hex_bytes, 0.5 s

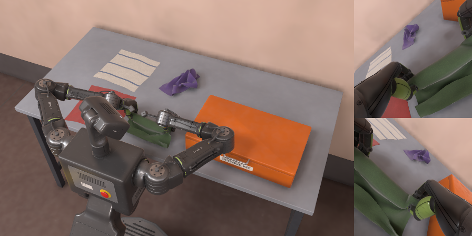R -76 1512 1302, -4 100 2, 31 0 95, 0, tips 18 34 123, 21 50 125, 4 44 124, -12 47 122, -28 85 110. L -259 1513 1389, 5 100 -3, -50 0 -86, 1, tips 20 -37 124, 22 -55 125, 4 -49 127, -13 -47 122, -28 -49 109. Base. Camera 1562, -2 74 67, 100 2 0

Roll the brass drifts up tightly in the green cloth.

7F783778A800800800FFF8008008008008008008008008008008008008008008008027C5787800800800FFF800800800800800800800800800800800800800800800800800800
